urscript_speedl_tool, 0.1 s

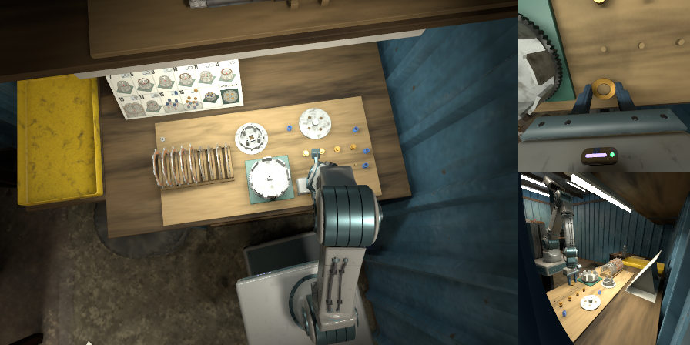R 173 1096 155, 0 100 -1, 99 1 14, 40. Base. Camera 1128, 0 98 19, 100 0 0

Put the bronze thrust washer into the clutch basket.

speedl(in_tool([0.000, 0.000, -0.010, 0.00, 0.00, 0.00]), a=5)
rq_move(175)
set_base([0.000, 0.000, 0.00])
